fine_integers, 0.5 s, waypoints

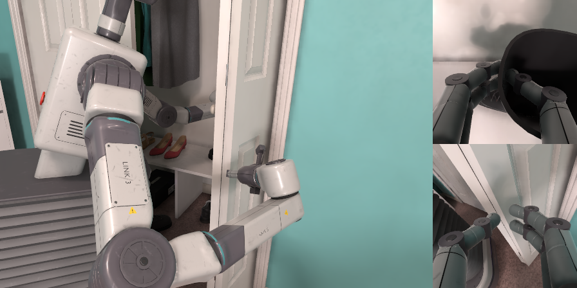R 473 -178 746, 5 90 -44, 96 -16 -22, 10, tips 0 -14 146, 12 13 147, -12 13 147. L 834 656 659, 57 52 -64, 67 -74 -1, 0, tips 0 8 145, 12 -7 146, -12 -8 146. Camera 88 -883 1153, 37 86 -36, 92 -38 5
47283,-17774,74642,-17222,-12652,-8492,1045,0,-1427,14555,1152,1328,14690,-1152,1328,14690,83397,65623,65899,-24179,-9341,-11326,0,0,845,14478,1152,-702,14612,-1151,-796,14611

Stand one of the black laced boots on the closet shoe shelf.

47269,-17785,74649,-17215,-12646,-8494,1106,0,-1488,14563,1151,1304,14708,-1152,1304,14708,83412,65594,65825,-24183,-9338,-11310,874,0,1447,14513,1151,-1319,14668,-1152,-1419,14662
